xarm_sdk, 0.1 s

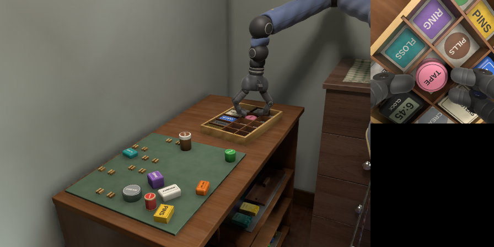R 571 -409 42, 8 6 -99, 92 37 10, 45, tips 0 -35 159, 15 33 160, -15 33 160. Camera 322 902 597, 36 -84 -40, -93 -36 -7
arm.set_servo_cartesian([571.2, -409.4, 42.0, 174.2, -1.5, 112.0])
arm.set_gripper_position(254)
arm.move_thumb(0.0, -34.8, 158.6)
arm.move_index(15.2, 33.1, 159.9)
arm.move_middle(-15.2, 33.1, 159.9)

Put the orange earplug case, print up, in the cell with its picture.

arm.set_servo_cartesian([571.4, -409.6, 47.7, 174.2, -1.5, 112.0])
arm.move_thumb(0.0, -34.8, 158.7)
arm.move_index(15.2, 33.3, 159.8)
arm.move_middle(-15.2, 33.2, 159.8)
